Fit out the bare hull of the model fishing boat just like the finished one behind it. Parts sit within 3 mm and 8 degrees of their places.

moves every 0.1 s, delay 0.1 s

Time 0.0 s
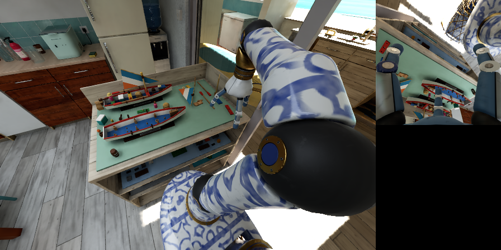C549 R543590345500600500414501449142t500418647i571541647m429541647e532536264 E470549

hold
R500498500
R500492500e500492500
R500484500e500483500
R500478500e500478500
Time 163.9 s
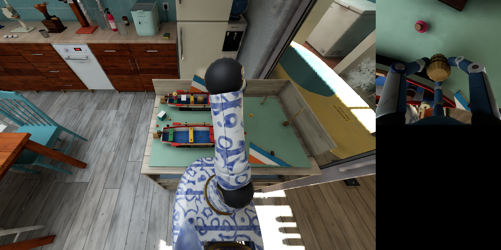C557 R559663370501600501599500484042t500472646i525515647m474515646e522553316 E500557

R478468484499491500500
R473474480499489500500
R468482476500487500500
R463489473500486500500
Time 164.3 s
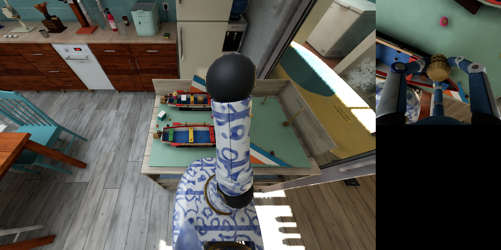C557 R549650363500600501600500498042t500472646i525515647m474515646e520543302 E500557

R457496468499484500500
R454502465499482500500
R457509467499484500500
R462515472499487501500
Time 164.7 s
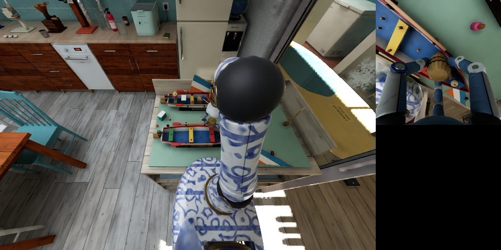C557 R531650349500600501597499522042t500472646i525515647m474515646e521536286 E500557

R471522479499491501500
R479527485500494501500
R489524492
R496518497
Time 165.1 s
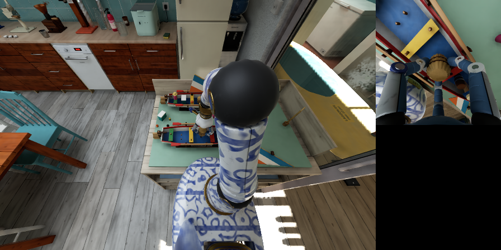C557 R519659340500600501594500534042t500472646i525515647m474515646e519536284 E500557

R499510499
hold
hold
hold
hold
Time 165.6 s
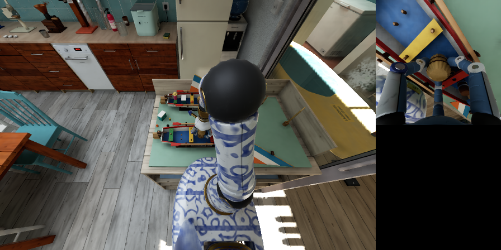C557 R519663340499600501594500534042t500472646i525515647m474515646e516538287 E500557

R501500500500499500500
R502501500499499501500
R502502500
R501504500
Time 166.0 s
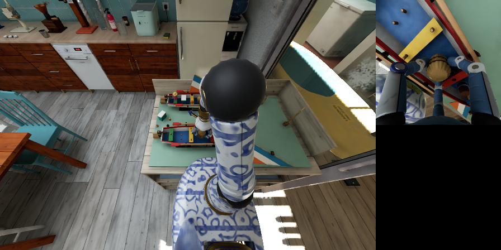C557 R519664340499600500594501535042t500472646i525515647m474515646e517538288 E500557

R500505500
R500505500
R500505500e494503503
R500505500
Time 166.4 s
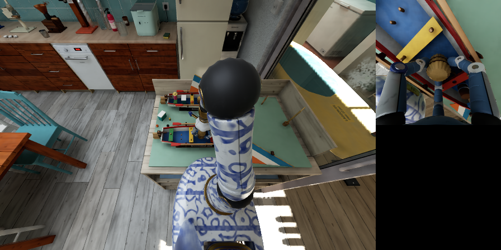C557 R519666340498600500594502535042t500472646i525515647m474515646e516539290 E500557

R499505500
R500505500
R500505500
R500505500
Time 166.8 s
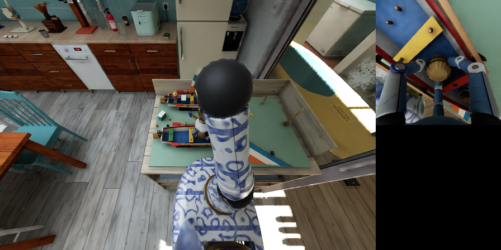C557 R519668340499600500594501535042t500472646i525515647m474515646e514540291 E500557

R500503500
R500501500
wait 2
Rt500504499i494497498m505496498
R500501500t500501500i499500500m501500500
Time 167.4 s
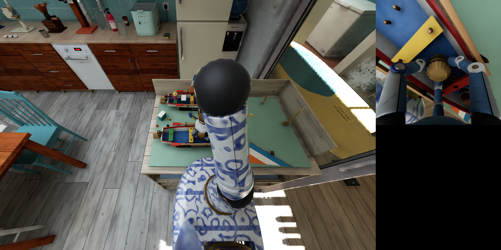C557 R519669340499600500594501535042t500472646i525515647m475515646e513540292 E500557

Rt500499500i501500500m499501500
Rt500499500i502501500m499501500
Rt500498500i502501500m498501500
Rt500497500i502501500m498501500
Rt500497500i503501500m497502500
Rt500497500m499501500
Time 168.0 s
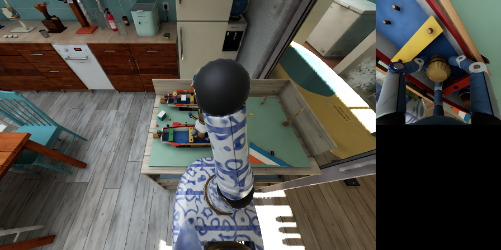C557 R519669340499600500594501535049t500468647i528516647m472517646e513540293 E500557

hold
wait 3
R500491500
R500480500
R498471501
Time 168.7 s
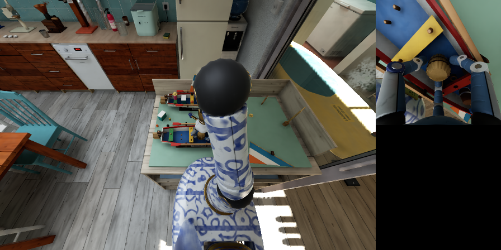C557 R519668340499600500594501535052t500466647i530517647m471517646e514540291 E500557

R493467504500499500500
R480472512500496500500
R466480522500493500500
R453491530500488499500
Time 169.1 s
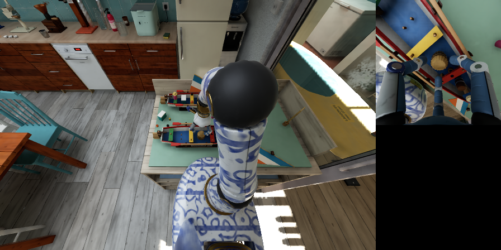C557 R515656342498600500593502537052t500466647i530517647m471517646e518536284 E500557

R446498534500484500500
R443503536500482500500
R443505536501480500500
R442506536501479501500
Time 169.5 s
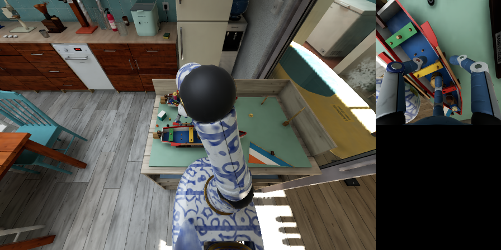C557 R493654356499600499583501556052t500466647i530517647m471517646e506543291 E500557

R443506536501480501500
R443507536501481501500
R445510535501483501500e473539527
R453515530501487501500
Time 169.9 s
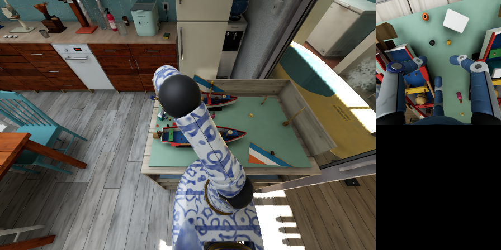C557 R469656371500600500563500578052t500466647i530517647m471517646e493556303 E500557

R463520523501490501500
R478521515
R491519507501498501500
R498511502
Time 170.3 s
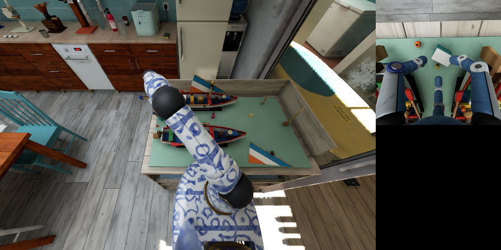C557 R453664380500600499551500586052t500466647i530517647m471517646e485571312 E500557

hold
hold
hold
hold
R501509502t500502500i498499500m501499500
